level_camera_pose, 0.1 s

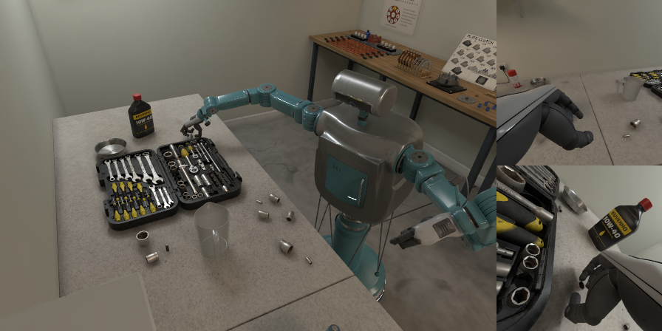R -287 948 1606, -3 100 9, -99 -4 15, 15, tips 17 26 106, 17 68 108, 6 43 74. L 391 664 634, -36 79 50, 81 0 59, 17, tips 15 -24 124, 15 -70 126, 7 -43 74. Base. Camera 1807, 0 57 82, 100 -1 0
R428737652497600509401496515015t500500500i500500500m500500500 L598666409464579550581500559017t500500500i500500500m500500500 B500500500

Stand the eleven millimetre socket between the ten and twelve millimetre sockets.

R428737652501598520401498510015t500499500 L598666409464579550581500559016i500501500
